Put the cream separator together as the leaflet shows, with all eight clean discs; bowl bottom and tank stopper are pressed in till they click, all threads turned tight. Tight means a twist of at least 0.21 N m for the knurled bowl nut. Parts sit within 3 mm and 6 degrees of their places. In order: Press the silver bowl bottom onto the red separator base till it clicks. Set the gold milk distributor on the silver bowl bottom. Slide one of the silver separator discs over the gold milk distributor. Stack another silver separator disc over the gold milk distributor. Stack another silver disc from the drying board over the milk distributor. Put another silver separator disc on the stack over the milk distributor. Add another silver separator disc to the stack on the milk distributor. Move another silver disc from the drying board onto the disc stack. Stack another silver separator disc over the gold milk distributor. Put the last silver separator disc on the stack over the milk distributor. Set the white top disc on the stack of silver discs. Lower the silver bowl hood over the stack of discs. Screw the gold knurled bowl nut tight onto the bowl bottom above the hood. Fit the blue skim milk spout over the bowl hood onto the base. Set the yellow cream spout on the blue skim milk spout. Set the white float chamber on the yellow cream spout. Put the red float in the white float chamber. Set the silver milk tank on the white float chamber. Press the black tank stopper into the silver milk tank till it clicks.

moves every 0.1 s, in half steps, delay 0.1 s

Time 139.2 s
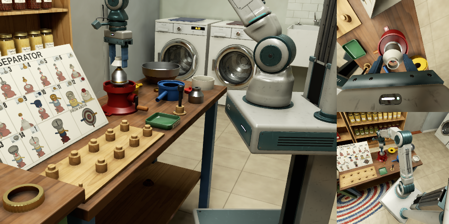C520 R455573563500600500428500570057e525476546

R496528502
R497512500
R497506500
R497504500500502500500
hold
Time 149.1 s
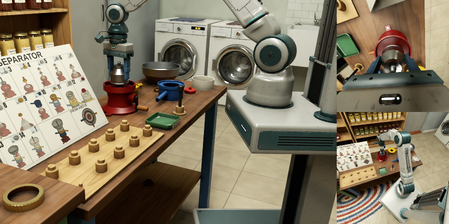C520 R455581563500600500418500557066e523478549

hold
hold
R497498500
R497482503499498499500
R502468513499496499500
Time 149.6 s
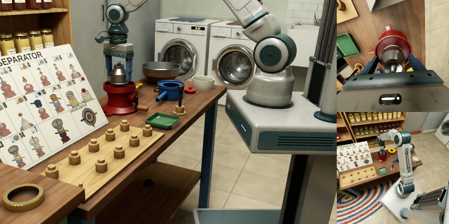C520 R455581563500600500418500557086e523478549

R517470539500492500500
R531484567500486500500
R546508594500480500500
R552526604500476500500
R556534608499474499500
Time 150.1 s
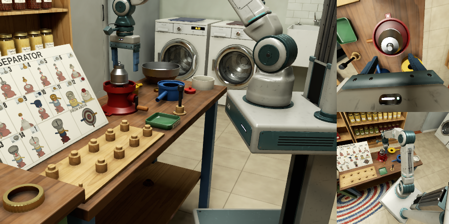C520 R463577578500600500412500547086e531476557

R556534608499474499500
R555536610500476500500
R555536610500476500500
R556536608500476500500
R556538608500476500500
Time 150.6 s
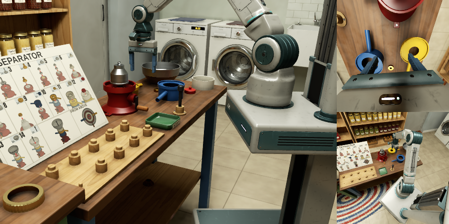C520 R478585607500600500403500525086e538482572

R555544604500476500500
R547556592500478500500
R529570558500486500500
R512578526
R500568506
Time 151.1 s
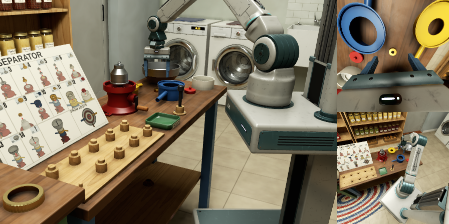C520 R490599628500600499400500508086e542493585

R499548501
R497524500
hold
hold
R497504500500500500466
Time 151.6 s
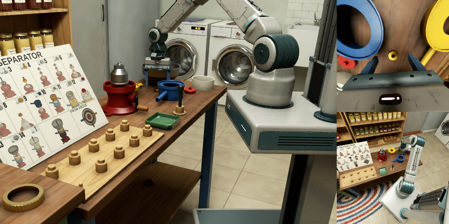C520 R490607629500600500400500508086e540496587

R497520500
R496534499
R496534499
R497524500
hold
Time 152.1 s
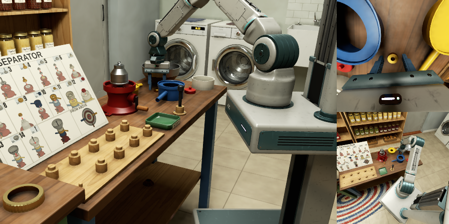C520 R490612628500600500400500508052e539499588

hold
hold
R497504500501500499475
hold
hold
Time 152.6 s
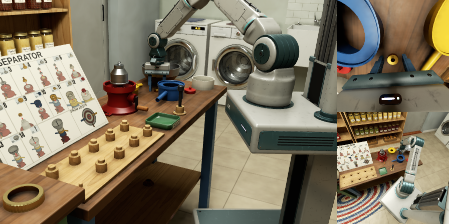C520 R490613628500600500400500509031e538500588

hold
R497500500
R497484500500500500494
R497460500500498500500
R496434496500496500500
R489418485499492501500
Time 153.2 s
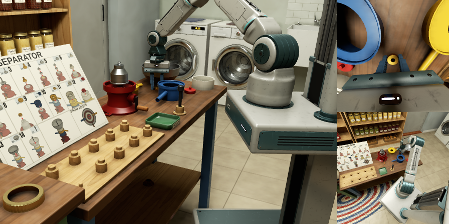C520 R490607628500600500400500507031e540495586

R477414456499474501500
R466420424499458499500
R454430404499446499500
R451438398499442499500
R452442397499440499500
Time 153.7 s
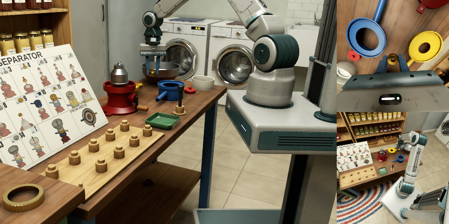C520 R483586611500600500403500475031e542482575

R451444395499440501500
R451444395499440501500
R451442395499440499500
R451442395499440499500
R452446397497440500500
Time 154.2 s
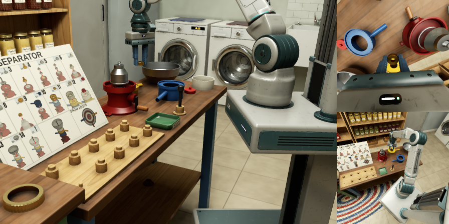C520 R471571584500600500430501428031e541474565

R456460408499446501500
R461476420500454500500
R469494438499466499500
R479504457499476499500
R487508478499488501500
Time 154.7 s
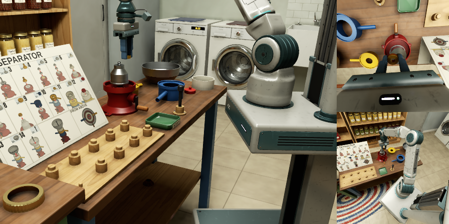C520 R462563564500600500464501407031e538473560

R493504493499496501500
hold
hold
hold
hold
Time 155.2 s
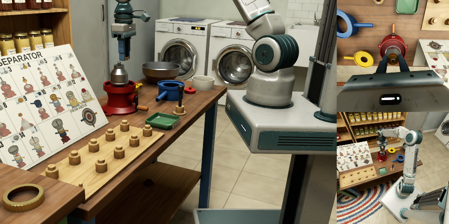C520 R461563561500600500469500405031e537474560

R485502505
R472504510
R469504510
R476506509
R485504505
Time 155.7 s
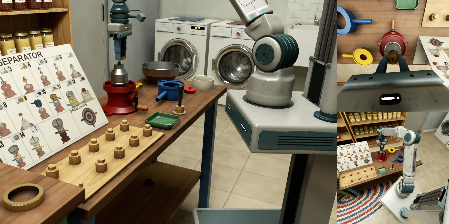C520 R457564563500600500469500405031e534477561

R492508503
R494512500
R497514500
R497516500
R497514500
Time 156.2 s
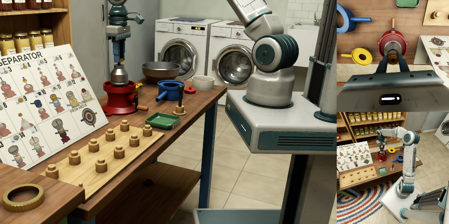C520 R456566563500600500469500405031e532478562

R494510500
hold
R494504500
hold
R494504500500506500500
R494504500500540500500
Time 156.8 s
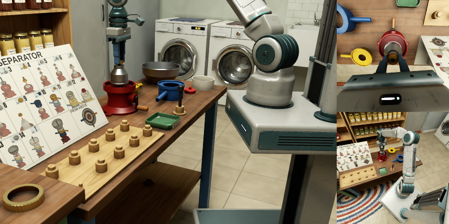C520 R456567563500600500469500405030e532478562

R496504499501578501500
R497504500503602500500
R497504500501610499500
R497504500501612499500
R497504500501612499500
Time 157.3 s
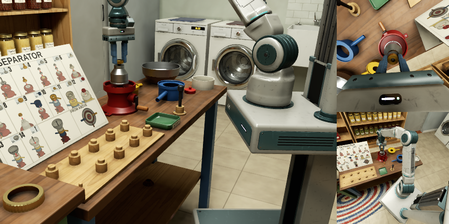C520 R456567563500600500411499453030e530475555

R497504500501612499500e520472472
R499504501501612499500
R499502501501614499500
R500502500501614499500
R499502499500612500500
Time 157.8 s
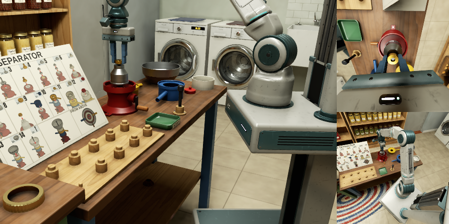C520 R456567563500600500409499542029e529474549

R499502499501612499506
R499502499501612499500
R500502497501612499500
R500502497501612499500
R500502497501612499500
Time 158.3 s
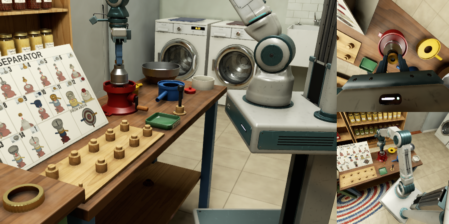C520 R456568564500600500498500600029e526473541

R500502497501612499500
R500502497501612499500
R500502497503612500500
R498502496503612500500
R498500496501612499500
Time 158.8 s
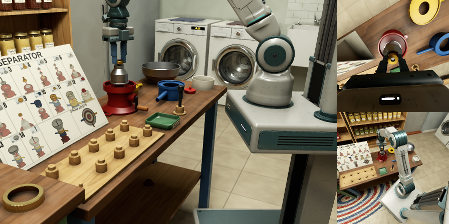C520 R456568564499600500584500555029e524473533

R498500496500612500500
R498500496500612500500
R498500496500612500500e520482478
R498500496500612500500
R497500495500612500500
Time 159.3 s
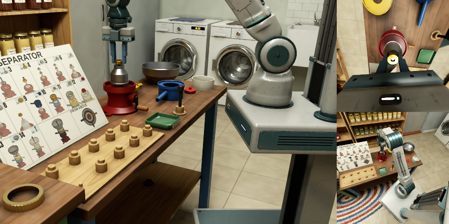C520 R456568564500600500591500458029e521474527

R497500495501612501500
R497498495501610501500
R497498495501610501500
R497498495501610501500
R497498495500600500500
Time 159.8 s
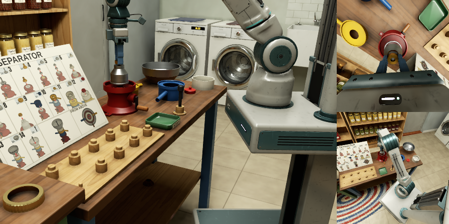C520 R456568564500600500513500401029e518476520

R497498495500582500500
R497498495500548500500
hold
hold
hold
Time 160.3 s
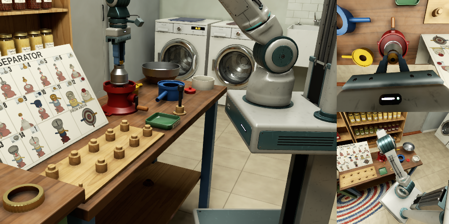C520 R456568564500600500465500406029e517477517

R499502499500500500500
hold
hold
hold
R497502500500500500500
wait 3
R497504500500500500511
